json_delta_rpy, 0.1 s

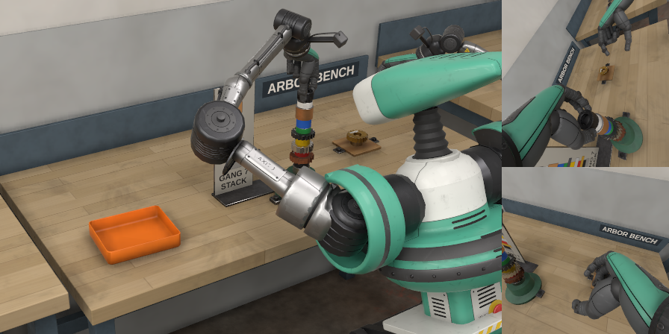R 540 -235 221, 0 50 -87, 100 1 0, 32, tips 15 15 124, 15 79 125, 6 44 74, -10 40 66, -22 39 60. L 548 -3 275, 1 0 -100, -64 77 0, 30, tips 15 -23 124, 24 -68 126, 6 -69 125, -9 -40 58, -21 -40 52. Base. Camera -769 1017 957, 74 -49 -47, -54 -84 2

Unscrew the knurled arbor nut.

{"left": {"position": {"x": 0.0, "y": 0.1, "z": 0.5}, "rotation": {"roll": 0.0, "pitch": 0.1, "yaw": 11.8}, "grip": 0.17, "ring": {"ring_x": 0.0, "ring_y": -0.1, "ring_z": -1.3}}}
